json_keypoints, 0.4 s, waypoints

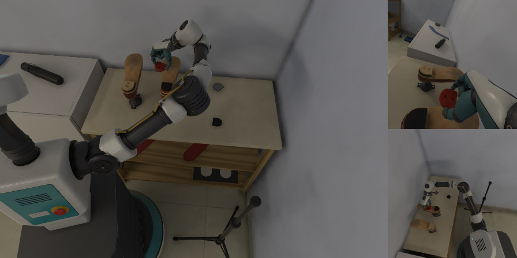R 486 -427 233, -4 18 -98, 67 73 11, 32, tips 15 13 125, 15 76 126, 6 44 72, -10 41 64, -21 39 58. Base. Camera -312 -372 922, 53 -15 -84, -23 -97 3
{"arm": {"points": [491.4, -448.9, 351.2, 469.1, -445.6, 230.5, 503.9, -407.7, 236.2], "thumb": [15.2, 13.0, 124.6], "index": [15.3, 76.0, 125.8], "middle": [6.5, 43.6, 72.1], "ring": [-9.6, 40.7, 64.4], "little": [-20.9, 38.9, 58.5]}, "base": [0.0, 0.0, 0.000]}

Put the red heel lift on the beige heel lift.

{"arm": {"points": [510.4, -296.1, 320.8, 489.4, -310.0, 201.0, 513.0, -266.9, 201.9], "thumb": [15.5, 14.6, 124.5], "index": [15.5, 73.9, 125.7], "middle": [6.5, 43.5, 72.9], "ring": [-9.7, 40.8, 64.1], "little": [-20.6, 38.9, 58.5]}}
